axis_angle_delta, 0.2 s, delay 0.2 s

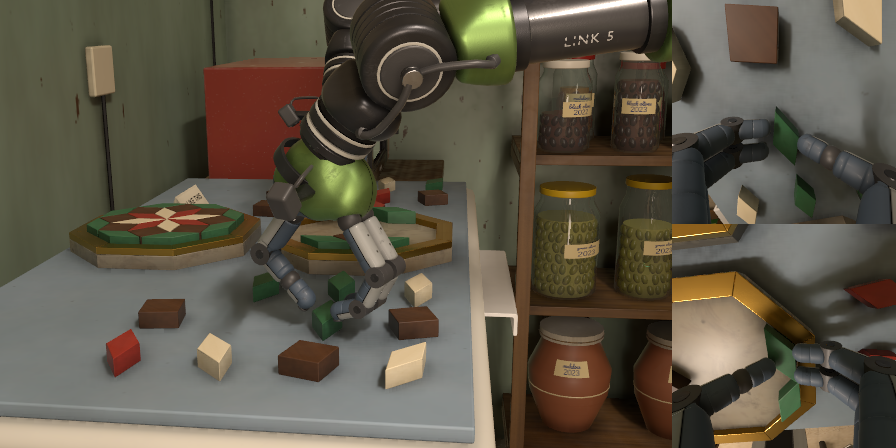R 508 -78 47, 0 0 -100, -1 -100 0, 15, tips 0 -16 129, 12 16 131, -12 16 131. L 481 262 29, 0 0 -100, 93 -35 0, 23, tips 0 20 129, 12 -20 131, -12 -20 130. Base. Camera 373 928 273, 14 -96 -24, -99 -14 -2

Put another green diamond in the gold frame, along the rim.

right position: 0.1 -0.3 -0.4; rotation: 0.12 -0.96 0.25 0.1; gripper: 0.0; thumb: 0.0 0.5 -0.3; index: 0.0 -0.5 -0.2; middle: 0.0 -0.5 -0.2
left position: 0.0 0.0 -0.3; rotation: 0.55 -0.83 0.00 0.1; gripper: 2.3; thumb: 0.0 0.1 0.0; index: 0.0 0.0 0.0; middle: 0.0 0.0 0.0
base: 0.0 0.0 0.0
